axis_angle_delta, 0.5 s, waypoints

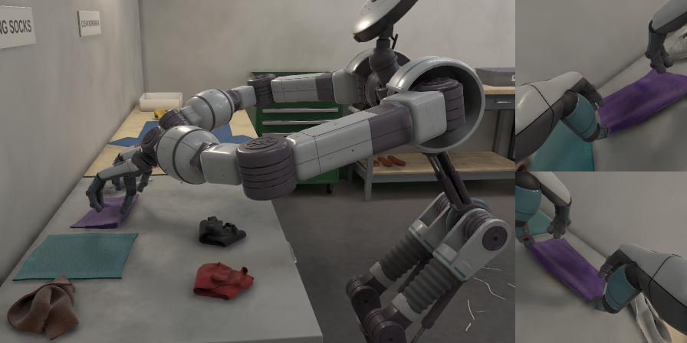R 897 -234 860, 20 2 -98, 97 10 20, 46, tips 21 25 153, 30 91 155, 6 92 154. L 926 -46 861, 20 -2 -98, -97 13 -20, 46, tips 21 -25 153, 30 -91 155, 6 -91 154. Base. Camera 666 1332 1394, -12 -95 -30, -99 12 1

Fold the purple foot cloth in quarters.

right position: -0.4 0.1 -1.8; rotation: -0.07 0.90 -0.44 6.4; gripper: 4.4; thumb: 0.1 0.3 0.0; index: 0.0 -0.1 0.0; middle: 0.0 -0.2 0.0
left position: -0.2 -0.5 -1.9; rotation: 0.11 0.99 -0.09 5.8; gripper: 4.3; thumb: 0.0 -0.3 0.0; index: 0.0 0.2 0.0; middle: 0.0 0.1 0.0
base: 0.0 0.0 0.0
